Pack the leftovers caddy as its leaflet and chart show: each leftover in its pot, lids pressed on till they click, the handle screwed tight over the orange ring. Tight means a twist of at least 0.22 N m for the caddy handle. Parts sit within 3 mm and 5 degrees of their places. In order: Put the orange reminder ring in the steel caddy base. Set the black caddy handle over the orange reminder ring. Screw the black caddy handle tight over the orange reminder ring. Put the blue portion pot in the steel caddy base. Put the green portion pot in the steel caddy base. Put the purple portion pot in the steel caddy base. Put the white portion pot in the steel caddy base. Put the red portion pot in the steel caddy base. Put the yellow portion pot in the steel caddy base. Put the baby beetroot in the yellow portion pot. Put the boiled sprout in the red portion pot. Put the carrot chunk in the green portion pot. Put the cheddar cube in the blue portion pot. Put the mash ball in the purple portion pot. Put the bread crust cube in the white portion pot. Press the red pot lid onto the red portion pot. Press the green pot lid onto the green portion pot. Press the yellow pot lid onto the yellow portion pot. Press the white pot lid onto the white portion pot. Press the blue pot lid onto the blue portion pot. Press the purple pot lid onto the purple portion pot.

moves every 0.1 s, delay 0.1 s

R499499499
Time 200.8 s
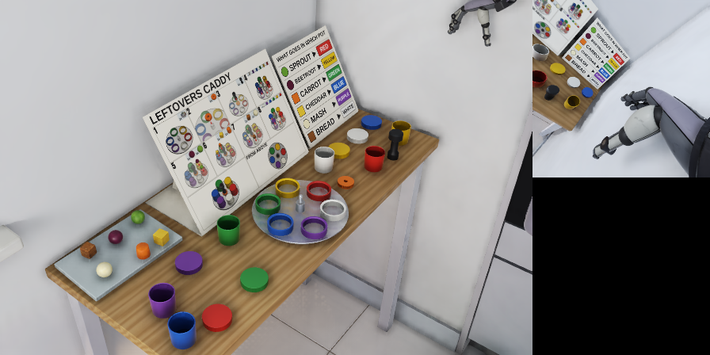C538 R623658589500600500432500573081t513490603i518589604m503589605r489590602e647600501

hold
Ri501500500r500491501
Rm501500500r500464495
Ri502500500m502500500r502446473
Rr502457456
Rr502480460
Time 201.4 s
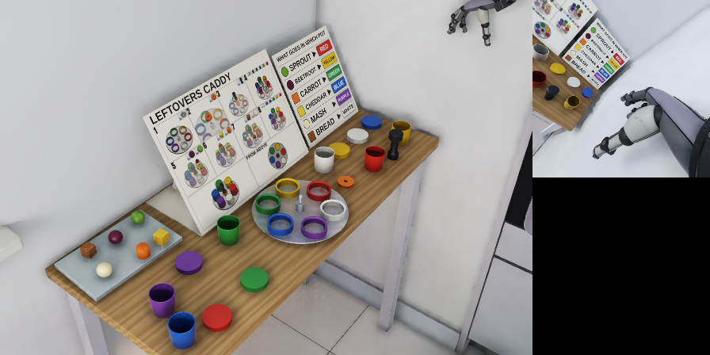C538 R623658589500600500432500573081t513490603i519589604m505589605r490543588e647600501

hold
hold
Rr500500498
R500500499r500500499e506498501
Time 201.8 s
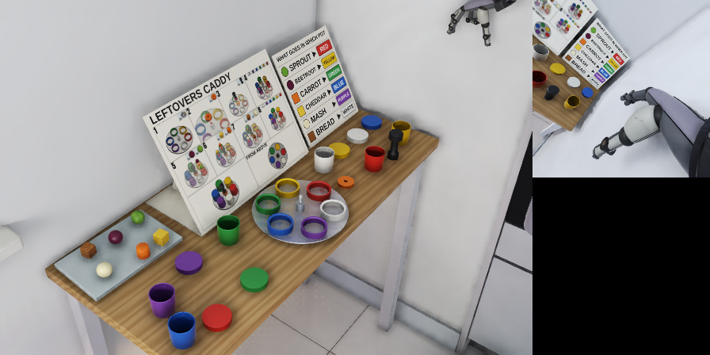C538 R623658589500600500432500573081t513489603i520589604m505589605r491534557e647600501

Re516495502
Re524494504
Rt500502501i500496501m500498500e527494505
R499504499t500511501i500492501m500489500
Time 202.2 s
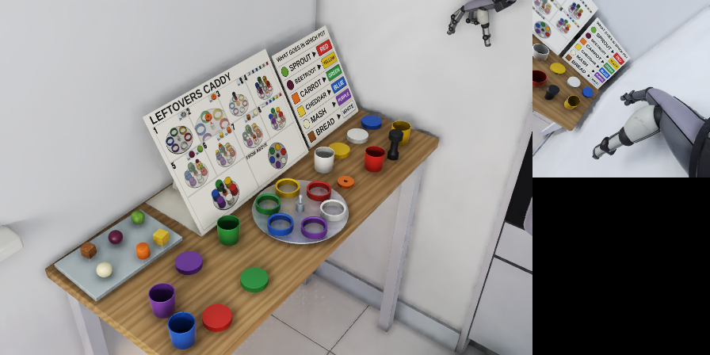C538 R623658589500600500432500573081t513489603i520589604m505589605r491534556e654599503

R499511499500502500500t500511501m500489500
R499522499500507500500t500506500i500495500m500495500
R499531499500514500500t500501500i500499500m500499500
R499535498500519500500t500511501i500493501m500494500r500500499
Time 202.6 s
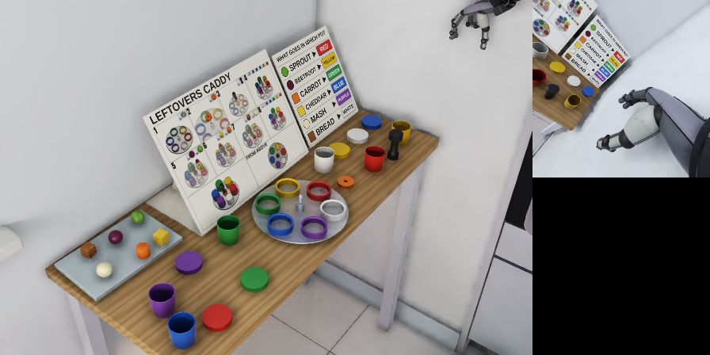C538 R623661589500600500434500575068t513500604i520581605m505580605r491534556e655598503

R499534499501521499500t500503500i500499500m500499500
R500531499501521499500t500514500i500494501m500494500r500500498
R500530499501521500500t500496499i500501499m500501500r500500501e473510497
R500529499500522500500r500500501e472512498
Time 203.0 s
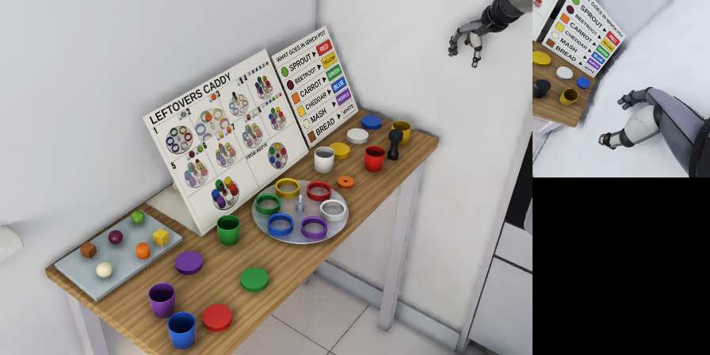C538 R623675589500600500456500590055t513508605i520576606m505576605r491534554e644602502

R500530499500522500500
R499530499500521500500t500496500i500501500
R499524499501516500500e475514500
R499514499e486508500
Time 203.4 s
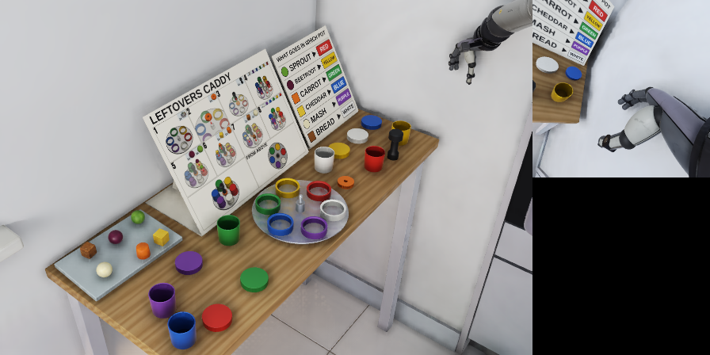C538 R623685589500600500481500598064t513501604i520578605m505577605r491534556e633607502

R500504499500504500500e496503500
hold
R500499499
hold
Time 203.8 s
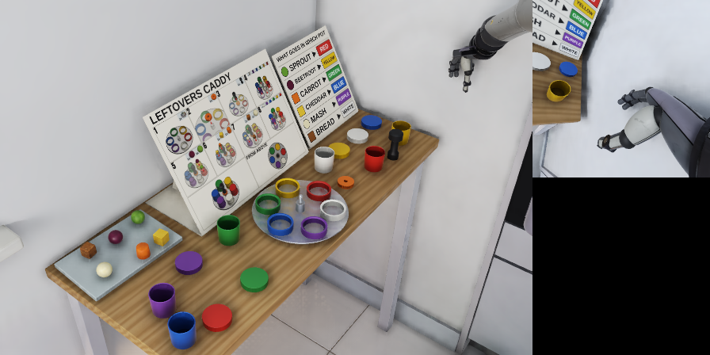C538 R623688589500600500487500599064t513501604i520578605m505577605r491534556e632608502

hold
hold
hold
R500499498
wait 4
Re506496502
Re512493504
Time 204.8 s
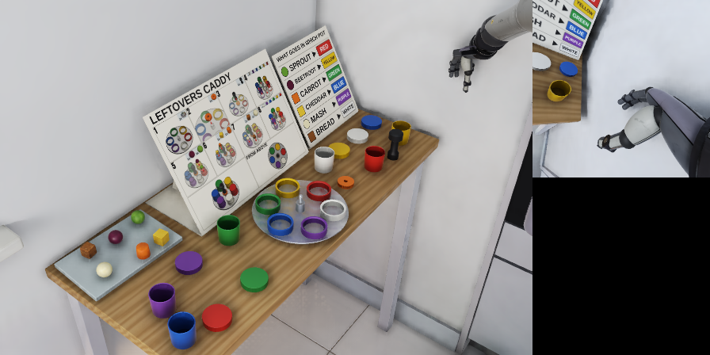C538 R623688589500600500486500599064t513501604i520578605m505577605r491534556e632608501

Re515492506
hold
R499499499e508496503
hold
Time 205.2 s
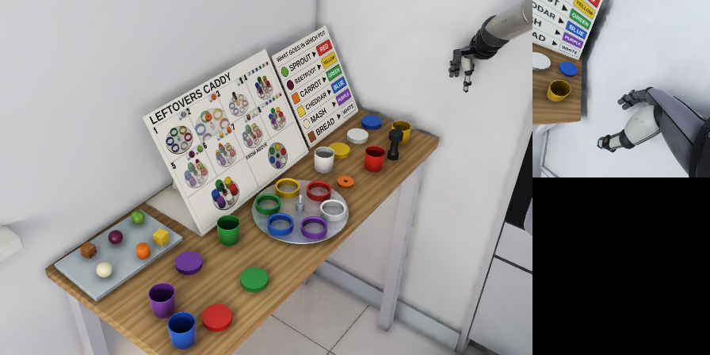C538 R623688589500600500486500599064t513501604i520578605m505577605r491534556e637605503

hold
R500499499
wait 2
B500502501
B501508504
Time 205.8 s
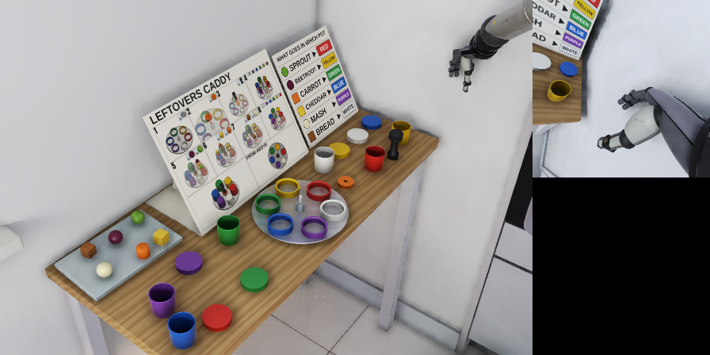C538 R623688589500600500486500599064t513501604i520578605m505577605r491534556e637605503

B503519509
B505531514
B507542520
B508551524
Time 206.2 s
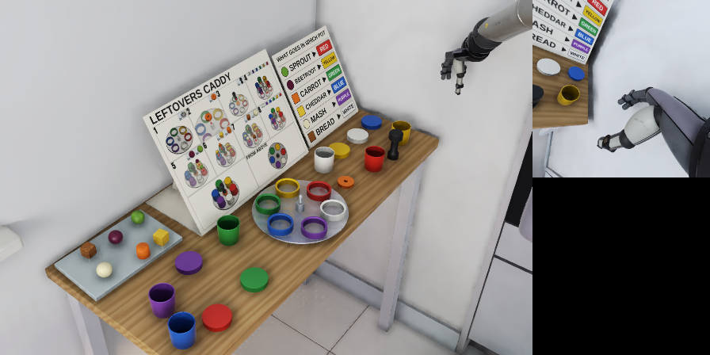C538 R615688585499600500484500599064t513501604i520578605m505577605r491534556e630605499

B508559528
B509564530
B509567532
B510568532
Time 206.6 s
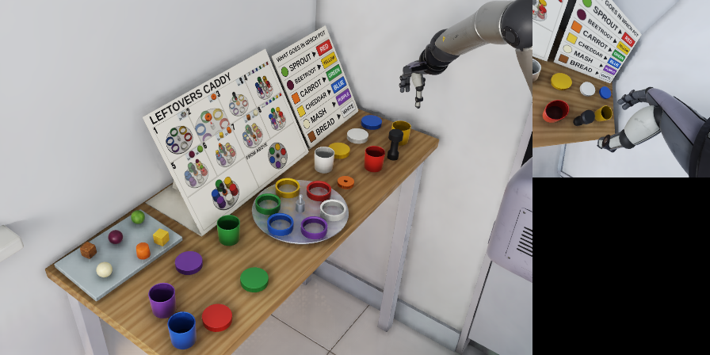C538 R585688567500600500477500597064t513501604i520578605m505577605r491534556e607605483

B509568532
B509565530
B508559528
B508551524
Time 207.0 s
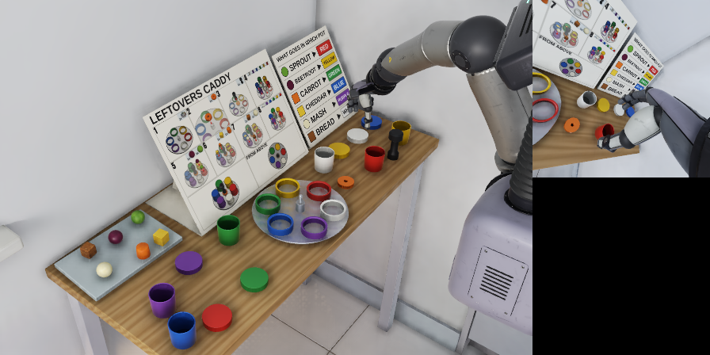C538 R547688541500600500467500594064t513501604i520578605m505577605r491534556e576605457

B506543520
B505533515
B503521510
B502509505
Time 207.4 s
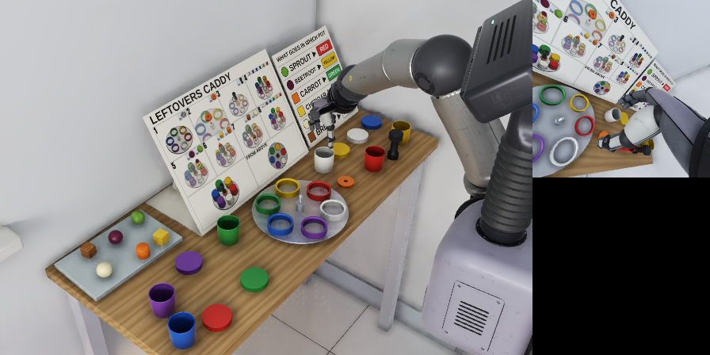C538 R530688526500600500462500593064t513501604i520578605m505577605r491534556e565605447

hold
hold
hold
hold
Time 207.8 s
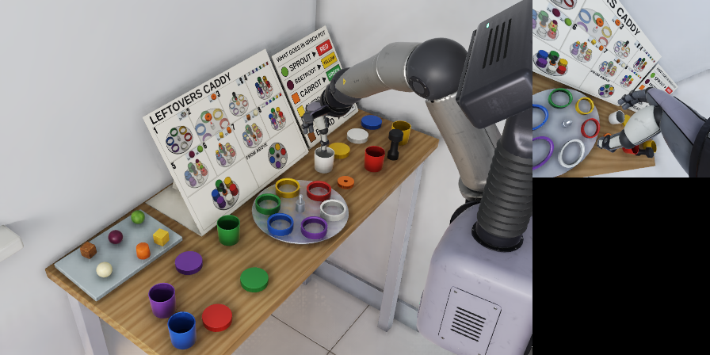C538 R528688525500600500461500592064t513501604i520578605m505577605r491534556e563605445

hold
hold
hold
hold
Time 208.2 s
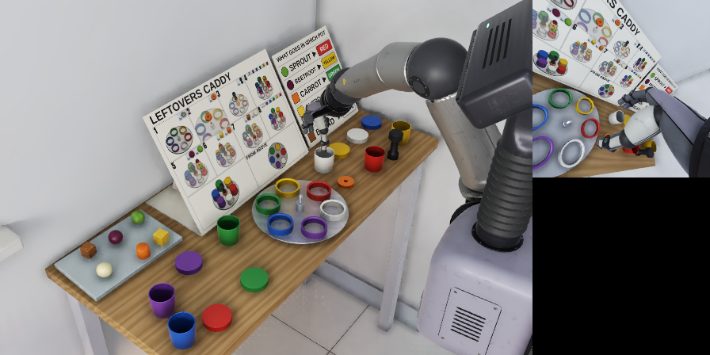C538 R528688524500600500461500592064t513501604i520578605m505577605r491534556e563605445

R499501499
R495504500500499501500
R490510501500497503500
R484516502501496505500
